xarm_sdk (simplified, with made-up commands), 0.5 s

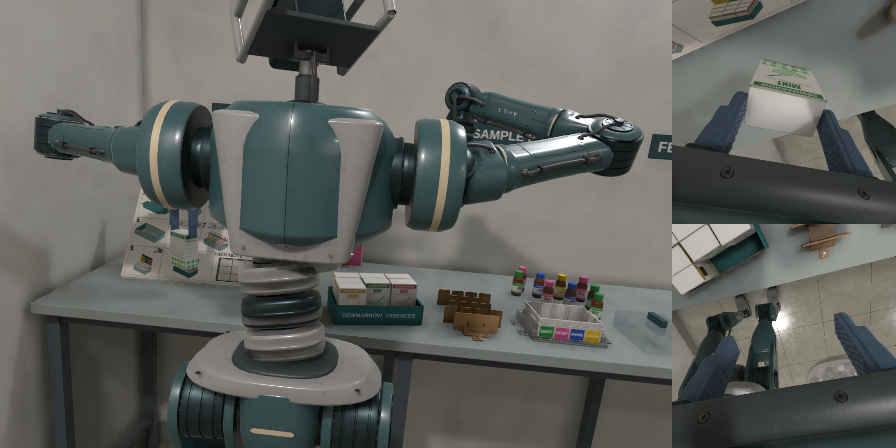R 320 -290 343, -1 0 -100, 0 -100 0, 90. L 438 369 179, 0 -1 -100, -53 -85 1, 66. Base. Camera -714 -114 482, 97 7 -21, 9 -99 7
right.set_servo_cartesian([319.9, -289.8, 343.2, -179.9, 0.4, 0.0])
right.set_gripper_position(697)
left.set_servo_cartesian([438.3, 369.4, 178.5, 179.4, -0.2, -32.0])
left.set_gripper_position(513)
base.move(0.0, 0.0, 0.0)

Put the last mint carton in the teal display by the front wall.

right.set_servo_cartesian([320.1, -289.9, 343.1, -179.9, 0.4, 0.0])
left.set_servo_cartesian([418.4, 277.6, 230.5, 179.6, -0.1, -61.8])
left.set_gripper_position(502)
base.move(0.0, -0.1, 0.0)
